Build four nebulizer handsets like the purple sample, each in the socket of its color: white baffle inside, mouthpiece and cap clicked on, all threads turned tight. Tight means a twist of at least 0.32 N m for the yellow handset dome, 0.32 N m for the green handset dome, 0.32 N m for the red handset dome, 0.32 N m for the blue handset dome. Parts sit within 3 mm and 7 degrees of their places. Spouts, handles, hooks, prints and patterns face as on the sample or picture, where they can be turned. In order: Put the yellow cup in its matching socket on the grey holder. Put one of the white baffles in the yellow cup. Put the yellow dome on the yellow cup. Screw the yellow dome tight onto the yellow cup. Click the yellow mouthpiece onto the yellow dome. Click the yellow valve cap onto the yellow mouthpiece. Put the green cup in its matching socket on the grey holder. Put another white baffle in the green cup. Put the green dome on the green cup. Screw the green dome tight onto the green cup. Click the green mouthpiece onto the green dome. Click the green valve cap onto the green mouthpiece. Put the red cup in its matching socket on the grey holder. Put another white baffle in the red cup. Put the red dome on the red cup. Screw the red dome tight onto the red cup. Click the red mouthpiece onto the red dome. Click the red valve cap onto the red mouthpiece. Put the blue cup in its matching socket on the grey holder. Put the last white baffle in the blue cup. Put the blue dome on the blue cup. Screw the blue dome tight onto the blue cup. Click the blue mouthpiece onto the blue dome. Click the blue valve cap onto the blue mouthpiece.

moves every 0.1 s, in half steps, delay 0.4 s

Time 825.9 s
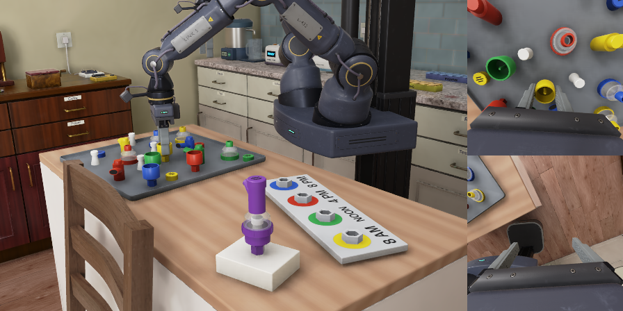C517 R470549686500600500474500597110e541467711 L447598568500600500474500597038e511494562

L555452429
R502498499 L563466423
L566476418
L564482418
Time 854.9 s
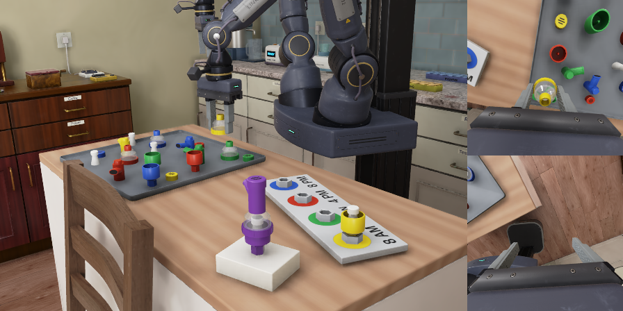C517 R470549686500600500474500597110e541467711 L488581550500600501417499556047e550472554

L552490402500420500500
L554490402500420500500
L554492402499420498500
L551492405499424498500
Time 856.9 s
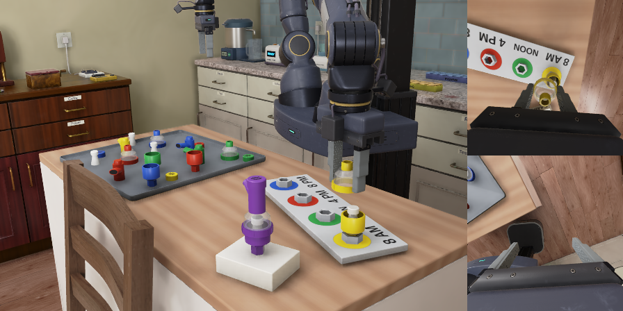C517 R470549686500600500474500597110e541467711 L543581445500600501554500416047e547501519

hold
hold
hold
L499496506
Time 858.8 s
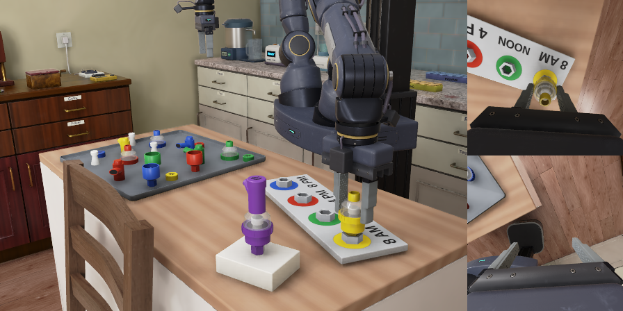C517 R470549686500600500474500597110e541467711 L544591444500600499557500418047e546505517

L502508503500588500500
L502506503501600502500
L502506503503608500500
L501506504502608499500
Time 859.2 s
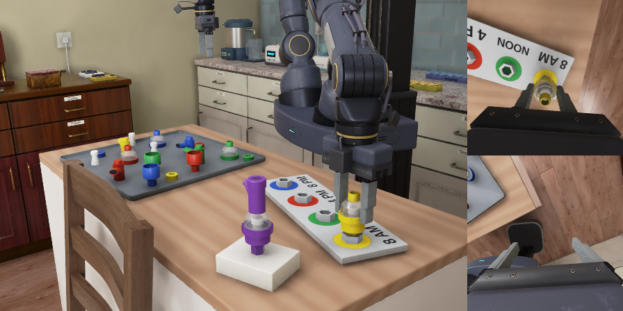C517 R470549686500600500474500597110e541467711 L544591444500600499544499410047e547505517

L501506504500610500500
L501506504502610499500
L501506504502608499500
L501506504502608499500
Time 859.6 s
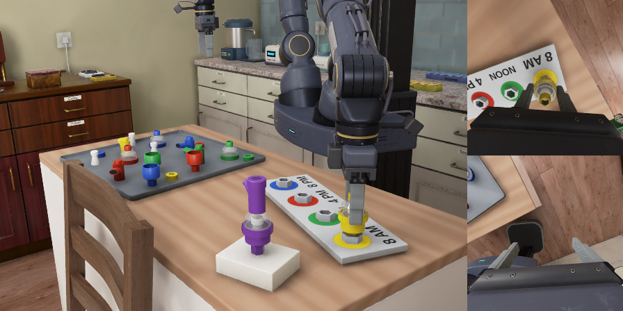C517 R470549686500600500474500597110e541467711 L544591444500600500471500404047e551504516

L502506506503610500500
L502506506503612500500
L504506505500612500500
L504504505500610500500
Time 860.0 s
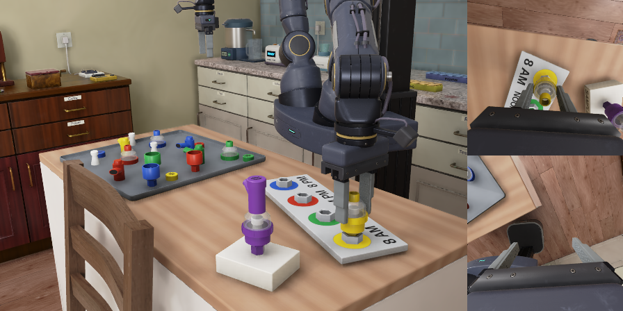C517 R470549686500600500474500597110e541467711 L544591444500600499410500456047e555503516

L502504503502610499500
L502504503502610499500
L504504505502610499500
L504504505500610500500
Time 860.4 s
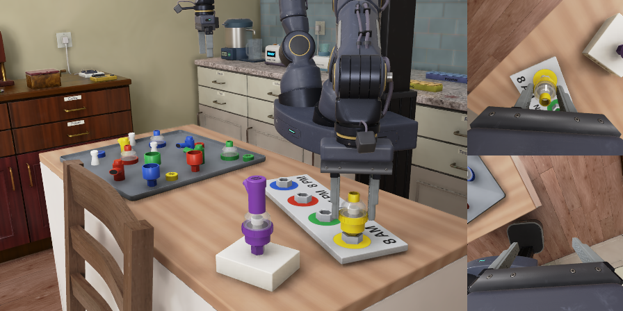C517 R470549686500600500474500597110e541467711 L544591444500600499407500537047e559503515

L504504505500610500500
L504504505502610499500
L502504503502608499500
L504504505500608500500
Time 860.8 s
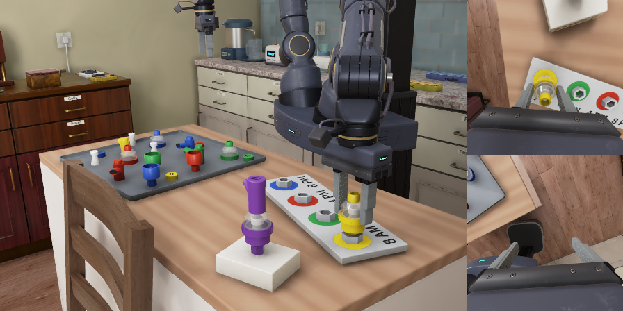C517 R470549686500600500474500597110e541467711 L543591444500600500464500593047e563503514

L504502505500610500500
L502502503500608500500
L502502503502592499500
L502502503500574500500
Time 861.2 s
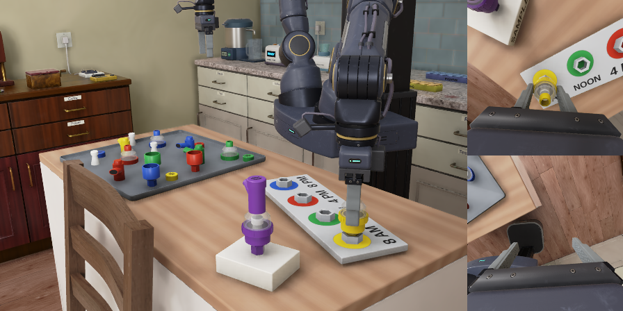C517 R470549686500600500474500597110e541467711 L543591444500600500543500590047e567504513

L502502503500544500500
hold
hold
hold
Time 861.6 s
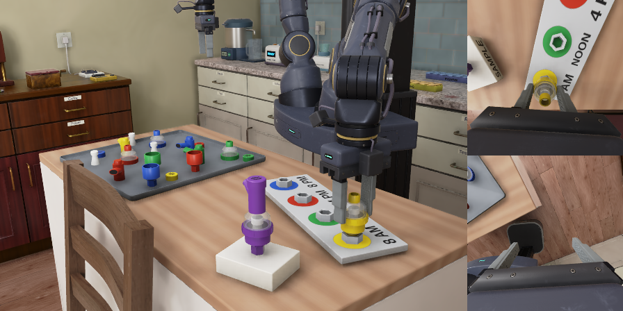C517 R470549686500600500474500597110e541467711 L543592444500600500593500538047e570505512

L502502503500500500510
hold
hold
hold
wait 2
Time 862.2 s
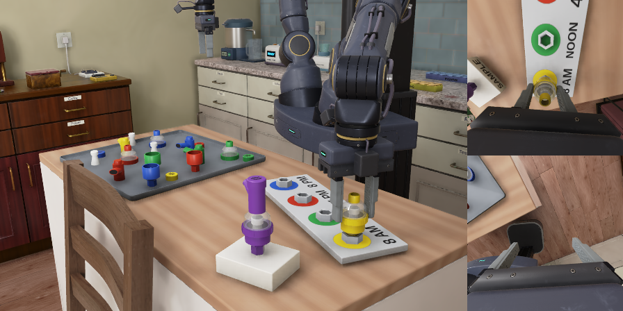C517 R470549686500600500474500597110e541467711 L544592444500600499597500526047e570505512

L502496503500486500500
L502496503500458500500
L500498503500432500500
L500498503500414500500
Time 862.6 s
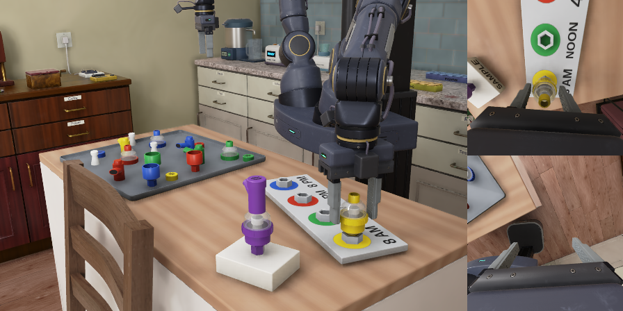C517 R470549686500600500474500597110e541467711 L544592444500600500597500526057e570505512

L501498502500402500500
L501496502500400500500
L501496502500400500500
L502498503500398500500
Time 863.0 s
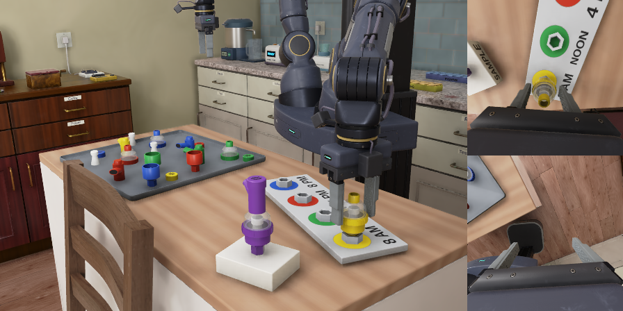C517 R470549686500600500474500597110e541467711 L544592444500600500580500559057e568504513

L502498503500398500500
L501498502500398500500
L501496502500398500500
L502498503500398500500
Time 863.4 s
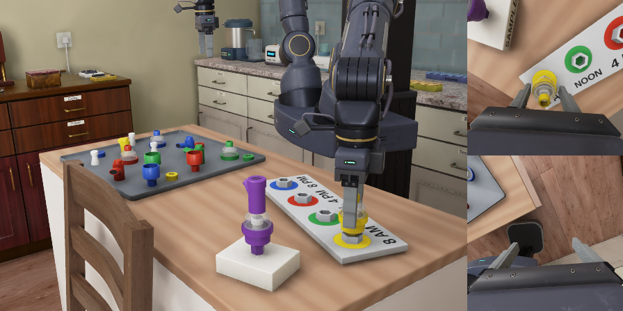C517 R470549686500600500474500597110e541467711 L544592444500600500517500599057e564504514

L501498502500398500500
L501498502500400500500
L501498502500400500500
L502498503500398500500
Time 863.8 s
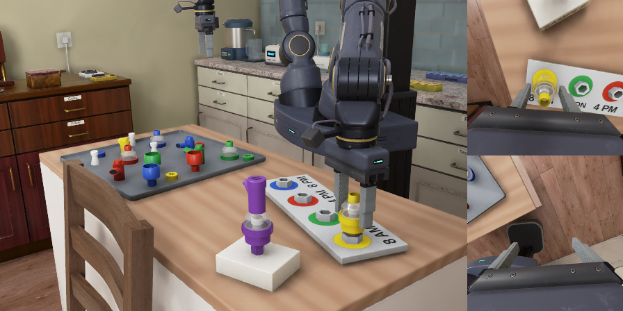C517 R470549686500600500474500597110e541467711 L544592444500600500443500582057e560503514

L502498503500400500500
L502498503500400500500
L500498503500400500500
L500498503500400500500
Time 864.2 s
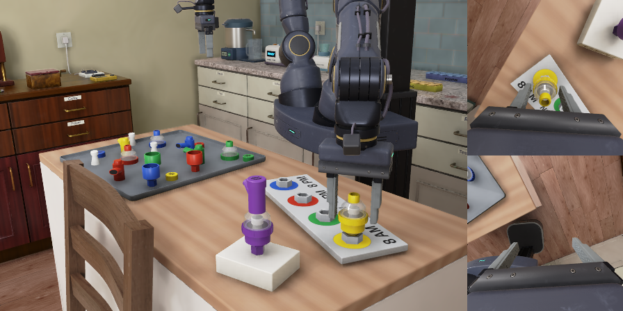C517 R470549686500600500474500597110e541467711 L544592444500600500402500519057e557503515

L501498502498398501500
L501498502498400501500
L501498502500400500500
L501498502500398500500
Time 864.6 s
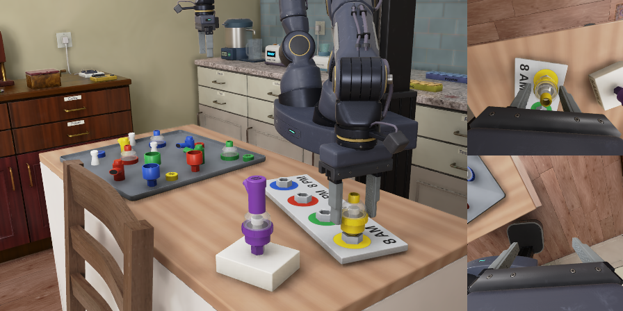C517 R470549686500600500474500597110e541467711 L544592444500600501416501446057e553504516

L501498502500400500500
L502498503500400500500
L501496502500406500500
L501498502500422500500
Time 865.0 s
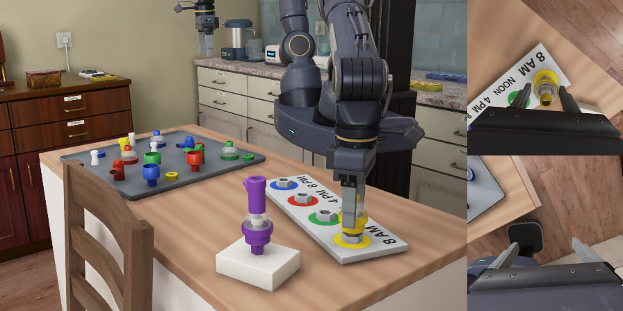C517 R470549686500600500474500597110e541467711 L544592444500600500478500403057e549505517

L501498502500446500500
L501498504500474500500
hold
hold
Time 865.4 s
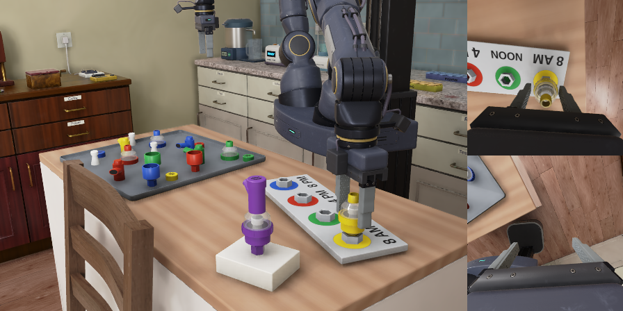C517 R470549686500600500474500597110e541467711 L544592444500600500547500412057e546506517

hold
L503498500500502500497
hold
hold
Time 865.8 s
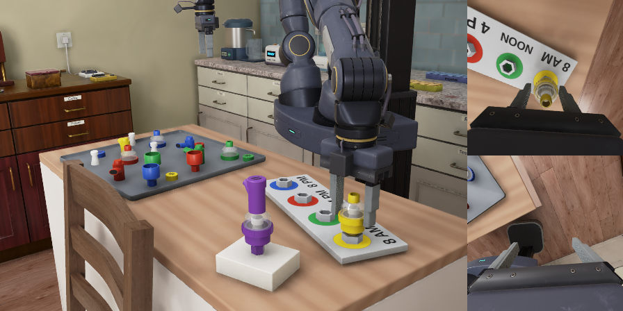C517 R470549686500600500474500597110e541467711 L544592444500600500562500422057e545506517

hold
L500498503498500501497
hold
L501496502500500500497
hold
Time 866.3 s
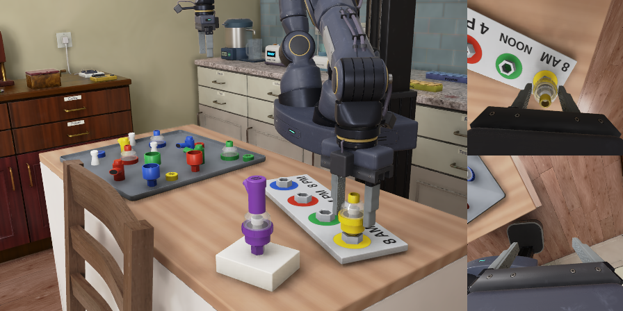C517 R470549686500600500474500597110e541467711 L544592444500600501562500421054e545506517

L501498502500500500497
hold
L502500503500500500497
L502502503
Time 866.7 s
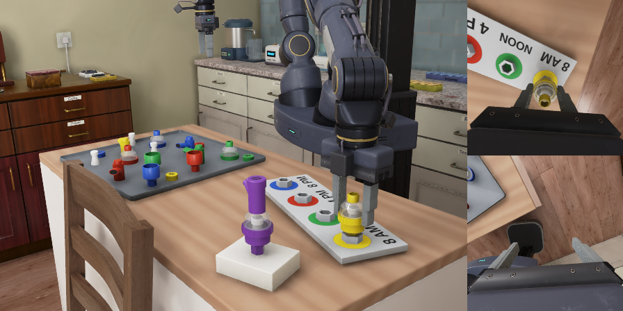C517 R470549686500600500474500597110e541467711 L544592444500600500562500421048e545506517

L502504503500516500500
L502504503500544500500
L501504502500572500500
L500504503500594500500
L500504503500606500500
L501504504500610500500
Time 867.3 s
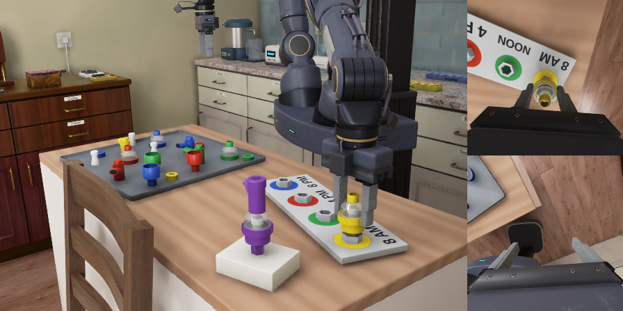C517 R470549686500600500474500597110e541467711 L544592444500600500549500413047e546506517

L501502504500610500500
L501502504500610500500
L501502504501610502500
L501502504503610500500
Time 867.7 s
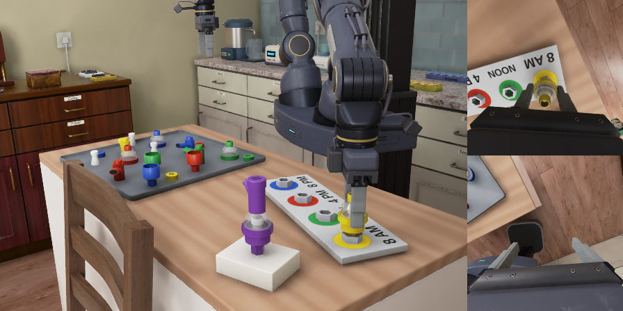C517 R470549686500600500474500597110e541467711 L544592444500600500477500403047e550505516

L501502504502612499500
L501502504500612500500
L502502506501610502500
L502502506501608502500
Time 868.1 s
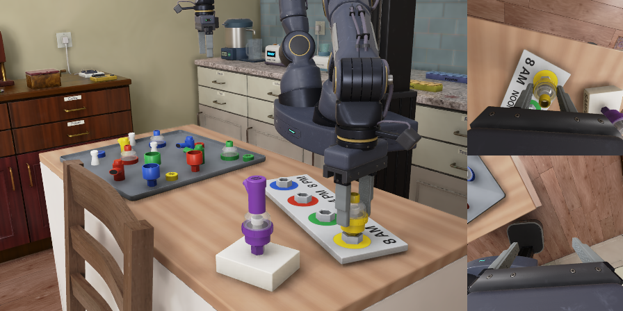C517 R470549686500600500474500597110e541467711 L544592443500600500413500450047e554504515

L502502506502608499500
L502502506502612499500
L502500506502608499500
L502500506503608500500
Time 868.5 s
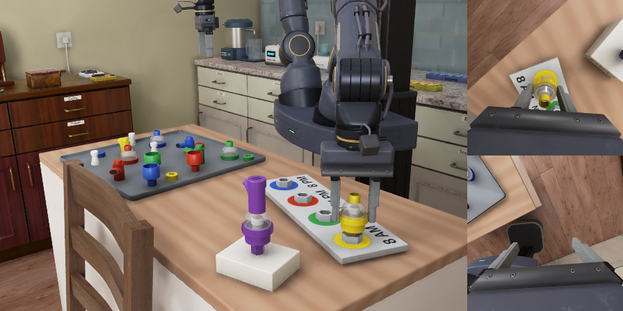C517 R470549686500600500474500597110e541467711 L544592443500600499405500530047e558503515

L502500506503610500500
L502500506500610500500
L502500506500608500500
L502500506502610499500
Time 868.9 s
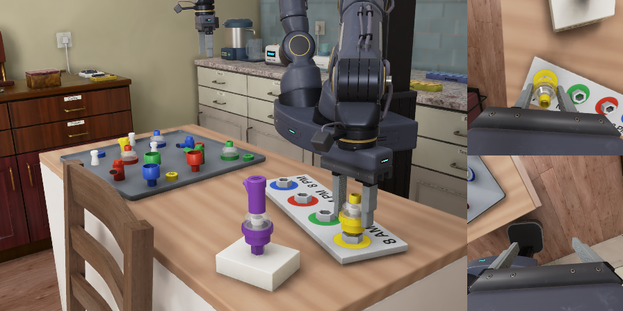C517 R470549686500600500474500597110e541467711 L544593443500600500458500591047e562504514

L504500505502608499500
L504500505502610499500
L504500505502600499500
L504498505502588499500e521510494
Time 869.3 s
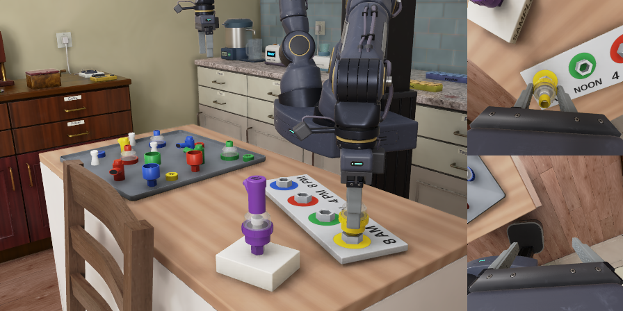C517 R470549686500600500474500597110e541467711 L543593444500600499537501593047e565504513

L504498505502560499500
L504498505502528499500
hold
hold
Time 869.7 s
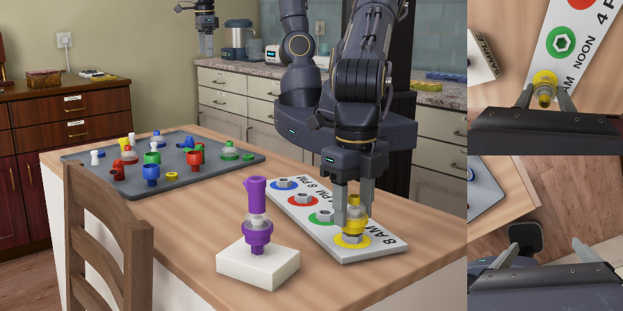C517 R470549686500600500474500597110e541467711 L543593444500600499590500543047e569505512

L504498505502500499509
hold
hold
L501498502500500500500
L500498500500496500500
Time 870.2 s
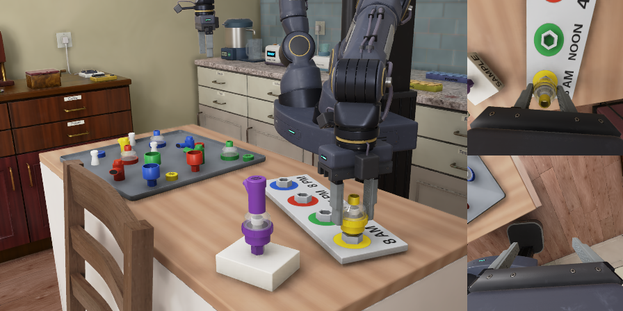C517 R470549686500600500474500597110e541467711 L543593444500600500595500532047e570506512

L501498502500474500500
L502498503500448500500
L501496504500424500500
L500496503500410500500
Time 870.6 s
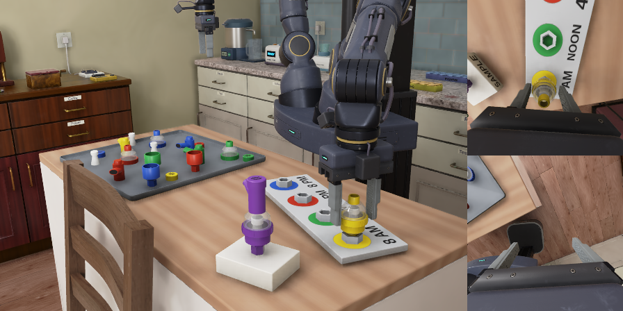C517 R470549686500600500474500597110e541467711 L544593444500600500595500532056e570506512

L501498502500406500500
L503498500500402500500
L502498503500404500500
L501498504500404500500
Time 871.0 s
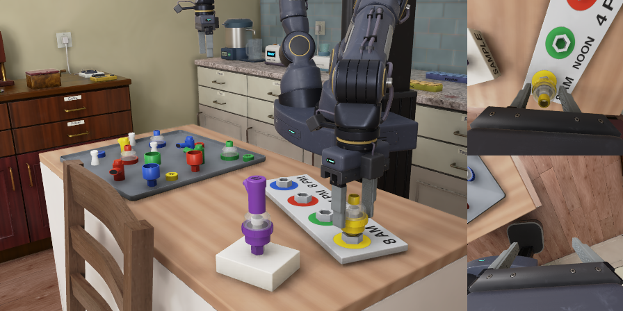C517 R470549686500600500474500597110e541467711 L544593444500600500571499570056e568505513

L501496502500404500500
L501496502500404500500
L501498502500402500500
L502498503500404500500
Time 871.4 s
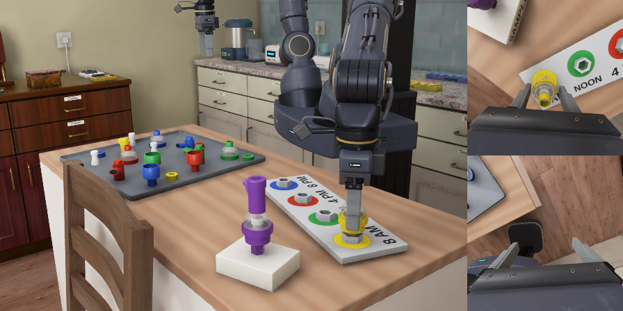C517 R470549686500600500474500597110e541467711 L544593444500600501505499600056e564504513

L502498503500404500500
L501498502500406500500
L501498502500416500500
L501498502500436500500
